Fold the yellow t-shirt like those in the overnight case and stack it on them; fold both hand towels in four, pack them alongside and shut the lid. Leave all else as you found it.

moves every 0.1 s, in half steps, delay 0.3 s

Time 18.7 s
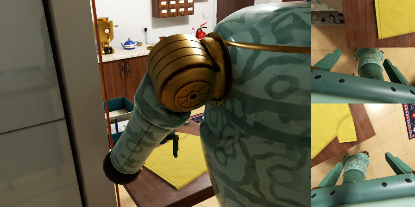C523 R591632494501600500597499526110e596596424 L492640454499600500596501526110e471596385

hold
R499492502502498501500
R495480506503496502500
R492466514508494503500
R488454519509492505500 L501498498
R483438525513490505500
R479426530515488507500e499484524
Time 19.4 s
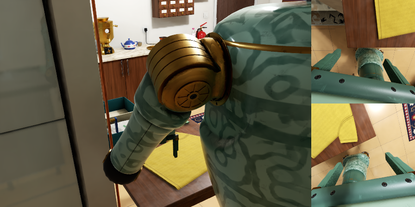C523 R590628495499600503596500529110e595596424 L492640454499600500596501526110e471596385

R478418531517486508500
R477416533517484511500
R477414533517484511500
R477416533517484508500e498470534
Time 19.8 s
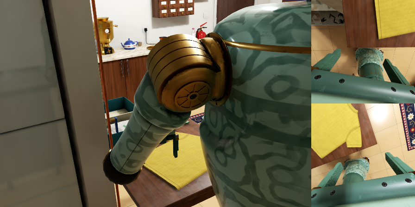C523 R586613501494599514593501537110e595592430 L492640454499600500596501526110e471596385

R477416533517486508500e500468536
R478416531518486509500e497466533
R479422530517486508500e494468531
R483434525514488508500e495470526
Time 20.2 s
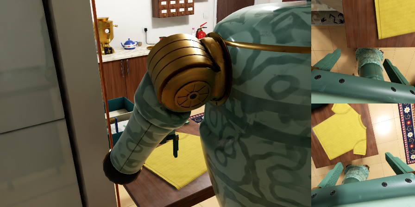C523 R580594509485596525588501548110e594585437 L492640454499600500596501526110e471596385

R488450519511492506500
R490460513508494503500
R493476505503496502500
R498490503502498501500
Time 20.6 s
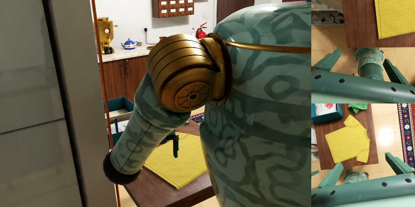C523 R577580515477592533583500556110e593579443 L492640454499600500596501526110e471596385

hold
hold
hold
hold
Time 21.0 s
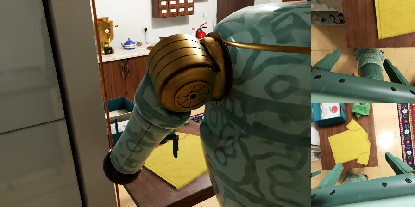C523 R576577516476591534582500558110e592577444 L492640454499600500596501526110e471596385

hold
R501500496
hold
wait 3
B503498504
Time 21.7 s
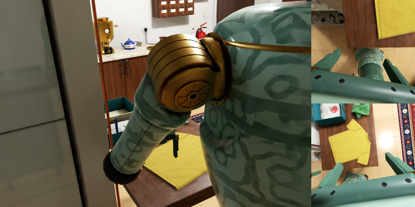C523 R576577515476591534582500557110e593577444 L492640454499600500596501526110e471596385

B507495510
R500500503 B511492517
B515490522
B519488528
B522486532
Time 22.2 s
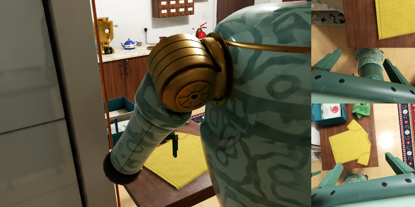C523 R574577517475591534581500559110e591577448 L491640454499600500596501528110e472596386

B524484535
B526482538
B527482539
B527483540
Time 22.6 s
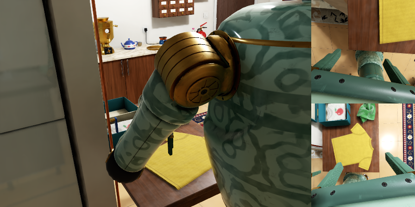C523 R563577528472591532575500566110e587577461 L486640457499600500593501537110e474596387

B526483538
B524484535
B522486532
B519487528
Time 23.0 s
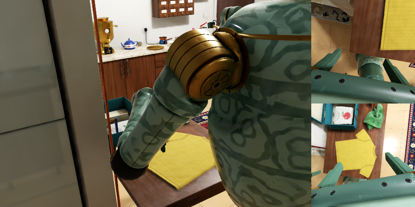C523 R548577540469591528567500575110e579577476 L480640461499600500588501548110e476596390

B515490522
B512493517
B507495511
hold
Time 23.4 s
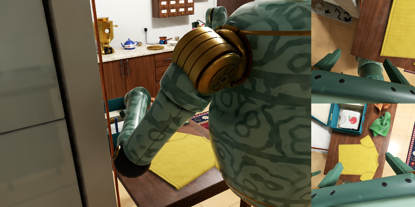C523 R535577548466591525559500580110e573577486 L475640463499600500583501555110e477596391

hold
hold
hold
hold
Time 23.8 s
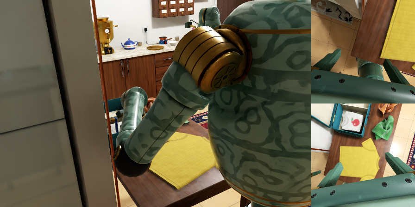C523 R531577550466591524557500582110e571577488 L473640463499600500582501558110e477596392

hold
hold
hold
hold
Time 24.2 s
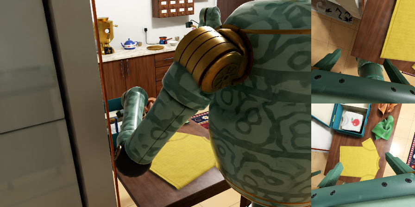C523 R531577550466591524557500582110e571577488 L473640463499600500582501558110e477596392

hold
hold
R501502498
R501506498e486502489 Le497506500
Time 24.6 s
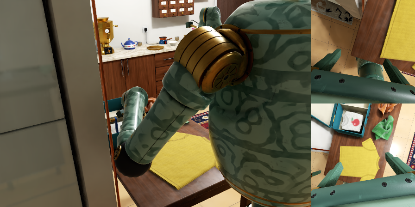C523 R531577550466591524557500582110e571577488 L473640463499600500582501558110e477596392

R500510500e480506487 L500498500
R500512500e483508489
R500516500e486512492 Le493512502
R500518500e486516492 L501498498e490514503
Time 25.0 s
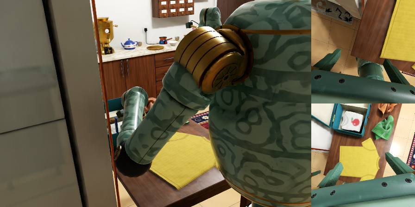C523 R531578550465591524557500582110e569578487 L473640463499600500582501558110e477598392

R500522500e488518493 Le488516503
R500524500e488520493 Le486516505
R501526498e488524493 Le485518506
R501528498e487528495 Le481518505
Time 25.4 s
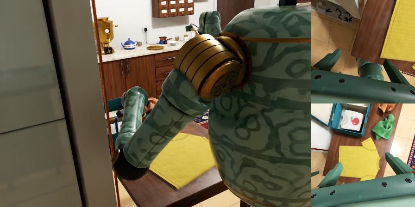C523 R531582550465591524557500582110e566581485 L473639463499600500582501558110e475601392

R500532500e487530495 L500498500e477518507
R500536500e487532495 Le474516507
R500536500e488534496 Le471514508
R500536500e488536496 Le467512507
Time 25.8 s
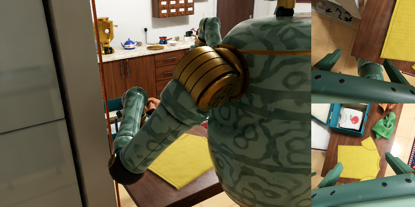C523 R531589550465591524557500582110e563587483 L473639463499600500582501558110e471605394

R501540498e487538495 Le464510510
R502542501e487540495 L500498500e463508509
R500542500e490540497 Le464506510
R500544500e493544499 Le466506511
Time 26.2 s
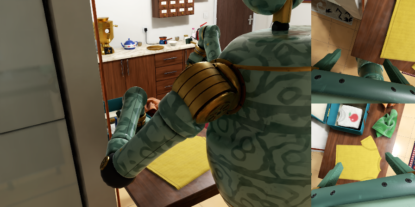C523 R531597550465591524557500582110e560595482 L473639463499600500582501558110e464608395

R501546498e496548502 Le466506511
R501546498e499550504 Le466504511
R500548500e504554508 Le467502510
R498550503498500499500e504552511 Le469502511
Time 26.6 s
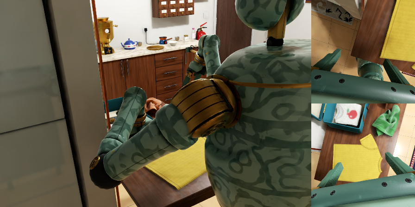C523 R531607550466591524557500582110e559605482 L473639463499600500582501558110e456609398

R498554503497500498500e501550508 Le470504512
R498558503497500498500e496548505 Le472504513
R498558503497500498500e495548503 Le473502512
R498556503497500498500e496546505 Le475502513
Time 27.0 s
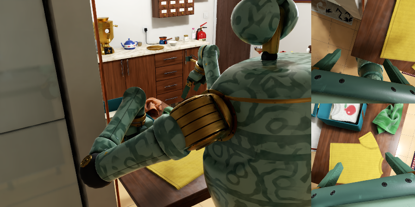C523 R531618550466591523557500582110e559617483 L473639463499600500581501558110e450610400

R498554503e496546505 L501498498500502500500e477504513
R498556503497500498500e496548505 Le477504513
R498558503497500498500e495548506 L498500499e477502513
R498558503497500498500e492548504 Le479502514
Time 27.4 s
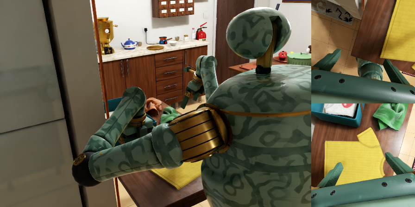C523 R530631551468592521557501582110e558627484 L473639463499600500582501558110e444611403

R498554503496500499500e488544503 Le479504514
R498550503496500499500e485540503 Le480504515
R498548503497500498500e484538500 Le483502515
R499544504e490534503 L500500500e486502512
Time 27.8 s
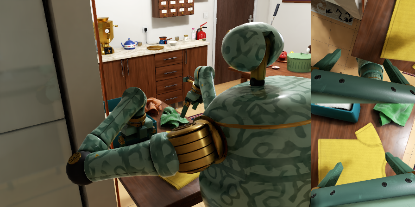C523 R530644552469593519557502582110e557638485 L473639463499600500582501557110e439611405

R500540503497500498500e496534502 Le490502510
R500536500e499530504 Le491502508
R499534502498500499500e500528503 Le492502507
R499530502498500499500e499524502 L501502498e494502508
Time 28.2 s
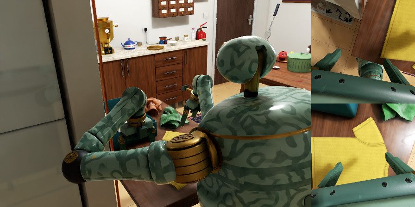C523 R529654553471594516557504582110e554646486 L473639463499600500582500557110e436612408

R500524500498500499500e499520502 Le495502506
R500518500498500499500e499516502
R500512500e500512503
R501508498e502508501
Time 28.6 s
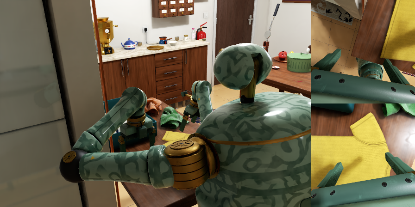C523 R529661553472595515558504582110e554651486 L473640463499600500582500557110e434612409

hold
hold
hold
hold
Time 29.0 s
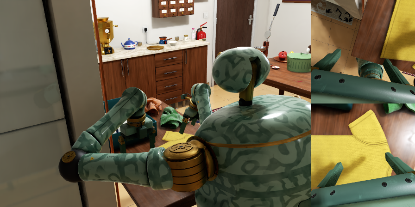C523 R529664553472595514558505582110e554653486 L473639463499600500582500558110e434612409

R500498500 L500502500
R500492500
R501486498e501484498 Le506500499
R501478498e508476499 Le509500495
R501472498e510470497 Le512500494
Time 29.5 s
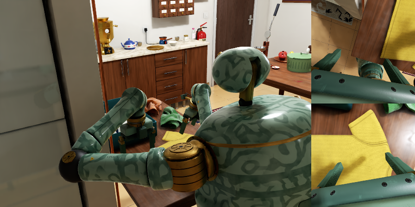C523 R529663553472595514558505582110e553652486 L473640463499600500582500557110e434613409

R503470500e508466496 L501504498e513500493
R501466498e507460495 Le514498488
R501462498e505454494 Le516498490
R501458498e505452494 Le519498489
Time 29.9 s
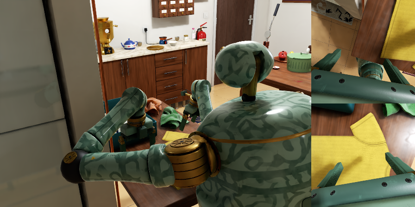C523 R529657553472595514558504582110e555645486 L473640463499600500582501557110e436612408

R501458498e505452494 L503500500e520500490
R500458500e505452494 Le521498489
R501462498e505452494 Le521498489
R501462498e505454494 Le523498487
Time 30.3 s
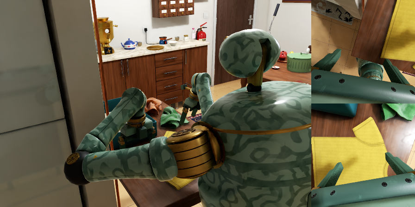C523 R529648553472595514558505582110e555635485 L473640463499600500582500557110e440612405

R501466498e505458494 L500498500e521498489
R500472500e504464495 Le517498491
R500476500e502470497 Le515498494
R500482500e501478498 L501498498e512498494
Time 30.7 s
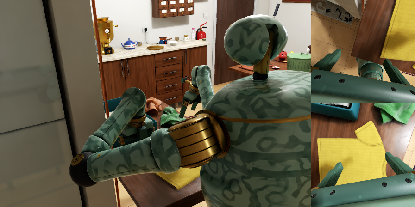C523 R529640553472595514558505582110e556624484 L473640463499600500582501557110e445611402

R500488500e501486498 Le508498496
hold
hold
hold
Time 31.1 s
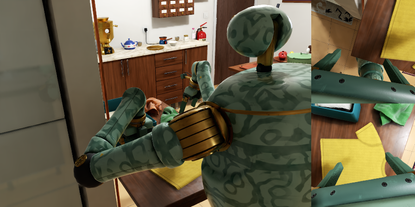C523 R529636553472595514558505582110e557619483 L473640463499600500582501557110e447611401

hold
hold
R503498500
R506496505504500498500
R510494513509498495500
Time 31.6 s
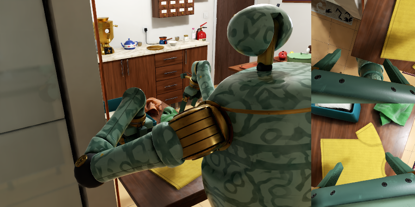C523 R529636553472595514558505582110e557619483 L473640463499600500582501557110e447611401

R515490520516496492500
R522486527521496489500e515514507
R525482533527496485500e521518509
R526476538534494483500e524518509
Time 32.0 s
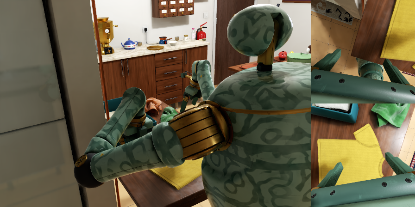C523 R531635556475595520556497583110e557620483 L473640463499600500582501557110e447611401

R526468541540490481500e525522507
R524460541544488479500e528524509
R518452542548486477500e534528509
R509440537554482476500e537528508
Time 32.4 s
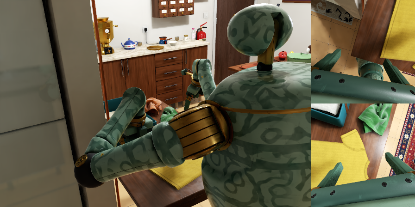C523 R536630564486589542550469581110e563624485 L473640463499600500582501557110e447611401

R495434526560476476500e543532506
R477430513563470475500e549534505
R458428495565466475500e553534506
R445432480567460473500e558534504
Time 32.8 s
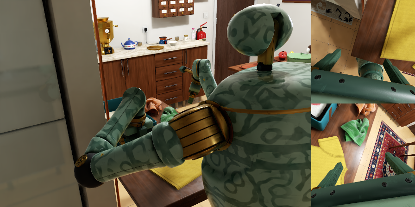C523 R538618572493568573530432567110e571630487 L473640463499600500582501557110e447611401

R444440471567458466500e562532505
R462448480568466459500e561526507
R486450499572476447500e561520510
R506448515576486435500e560516514
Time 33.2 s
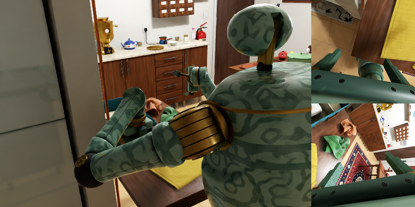C523 R527603569480529594496404529110e582637488 L473640463499600500582501557110e447611401

R514446521581494426500e559510516
R512450514582498422500e557508514
R505454504584500419500e559504516
R499460494584502419500e557502514
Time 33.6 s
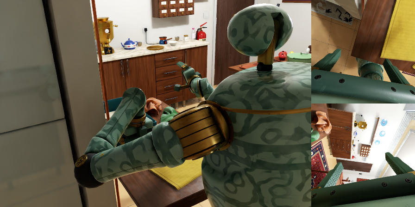C523 R526592570471488595450417474110e595640491 L473640463499600500582501557110e447611401

R497462485584502421500e554498515
R494470472584500426500e553496514
R483476454587496428500e550494514
R465488424587488431500e545492515
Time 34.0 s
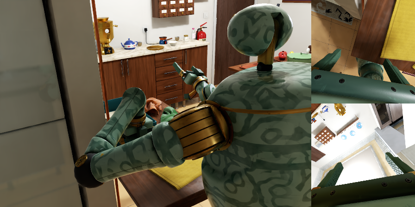C523 R526584569453456577419488443110e607640494 L473640463499600500582501557110e447611401

R448510391587480431500e539490512
R440532359590472434500e535490510
R445556340592464438500e533490510
R460580334592458440500e531488512
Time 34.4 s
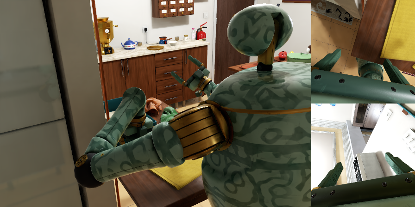C523 R518583553422452539438565455110e618638498 L473640463499600500582501557110e447611401

R484602342593456443500e531486512
R507616358590454446500e531486512
R530626374588452449500e531484512
R549630396584450454500e531482512
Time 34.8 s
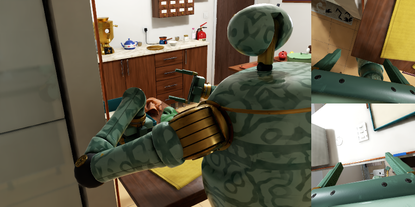C523 R509600520402485490484599504110e625636500 L473640463499600500582501557110e447611401

R565628417579448458500e529482512
R578620436574448461500e526482513
R589610455570448463500e524482511
R592598473564448464500e523482510
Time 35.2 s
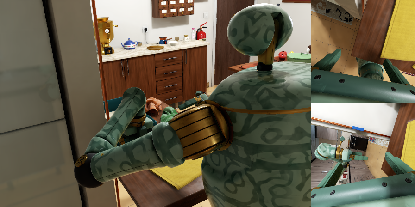C523 R519628496415536462505579562110e632633501 L473640463499600500582501557110e447611401

R594586487559448467500e518482509
R595574498553448468500e518484509
R592562509549452470500e517486508
R584548515544454473500e515486507
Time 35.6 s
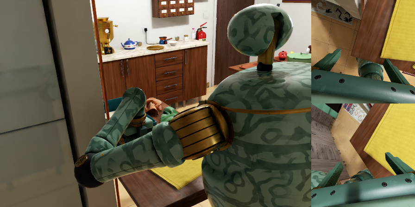C523 R539651490445574462491540591110e638629502 L473640463499600500582501557110e447611401

R578538520541456474500e512486507
R568528523534462476500e511488506
R560520524530466478500e509488505
R553514524525470481500e509490505
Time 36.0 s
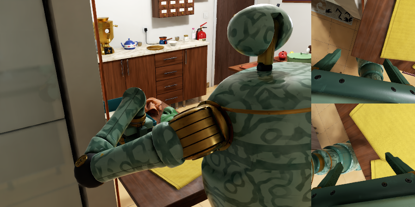C523 R558662493475594477464513592110e642627503 L473640463499600500582501557110e447611401

R544508522522472484500e508492503
R536506518518478486500e505494504
R528502517514484488500e503494502
R520502510509488492500e502496501
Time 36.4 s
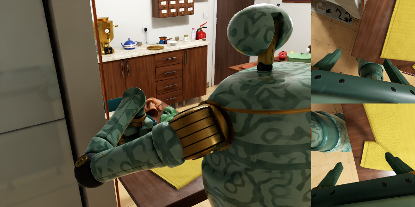C523 R570666498492599492444502582110e645624504 L473640463499600500582501557110e447611401

R512500507507492495500e502498501
R506500502502496497500
hold
hold
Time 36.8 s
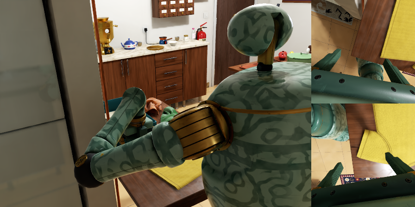C523 R575666501499600500436500577110e646624504 L473640463499600500582501557110e447611401

R500500500 L504502501500504500500
R501502498500500500495 L510506500500510500495
R501504498 L516510502500516500500e502500504
R501506498500500500494 L520514503500522500493e501496506
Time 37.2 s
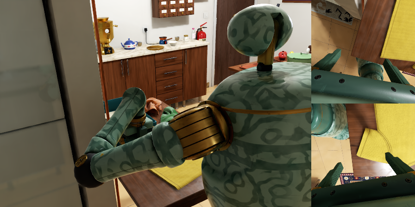C523 R575667501500600500435500576110e646624504 L473640463499600500583501556110e447611401

R501506498 L525518504500528500500e505502509
R502508497500500500494 L532520505500532500495e509510512
R502508497 L533520506500534500500e510510513
R502508497502500501495 L532522505500536500494e509510512
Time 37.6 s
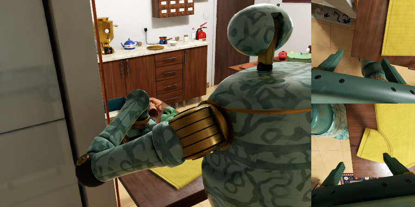C523 R575668500500600500435500576099e646624503 L478643464499600500591501542099e448611403

R502508497 L532522505501536498500
R502510497500500500494 L532522505501534498495
R502508497 L532522505500534500500
R502508497500500500495 L532522505500534500494
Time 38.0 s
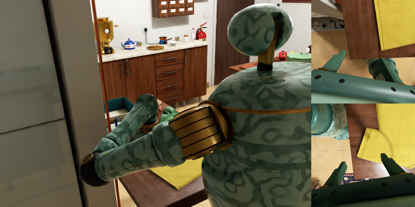C523 R575670500500600500435500576088e647625502 L485648465499600500599501516088e451614405

R502508497 L532522505500534500500e516514512
R502510497500500500494 L532520505500534500495e510506513
R502510497 L533520506501536498500e516514512
R501508498500500500495 L532522505501536498494e523524510
